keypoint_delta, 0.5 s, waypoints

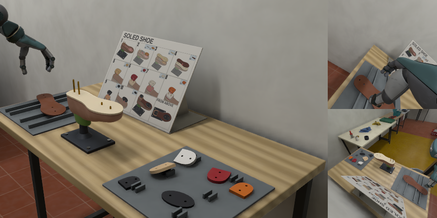R -467 383 1341, -2 100 2, 84 0 55, 69, tips 15 5 124, 21 89 125, 4 89 125. Base. Camera 1306, 0 37 93, 100 0 0

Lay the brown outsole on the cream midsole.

R541589464504500505504500488t500500500i500500500m500500500 B500500500
